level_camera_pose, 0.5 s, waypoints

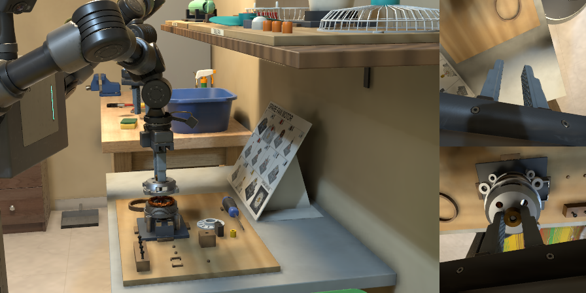R -153 400 1437, 0 100 1, 33 0 -94, 23. L -223 277 1690, 0 100 0, -90 0 44, 27. Base. Camera 558, 0 22 97, 100 1 0
R462600609500600501533500406023 L444569672500600500410500544027 B500500500

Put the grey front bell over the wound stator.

R462603609500600501533500406010 L444569672500600499410500544027
